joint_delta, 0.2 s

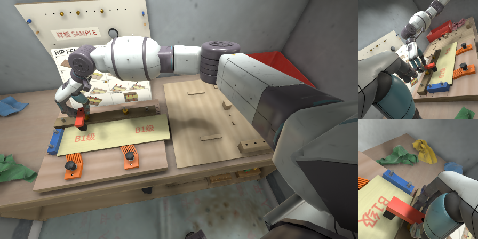R joints 88 20 -83 83 84 -52 -16, 722 148 125, -1 2 -100, 26 97 1, 22, tips 21 38 153, 34 81 154, 9 81 154. L joints 84 77 -74 79 144 -74 -87, 636 511 241, 9 -33 -94, -22 91 -35, 119, tips 21 14 152, 30 -130 154, 6 -130 154. Torso joints 528. Base. Head -27 54. Camera 143 -34 654, 53 -27 -81, -46 -89 0

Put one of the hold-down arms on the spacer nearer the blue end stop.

R496499499498498503497485t502526491i498487496m499486494 Li500500500m500500500 B500500500 E500500
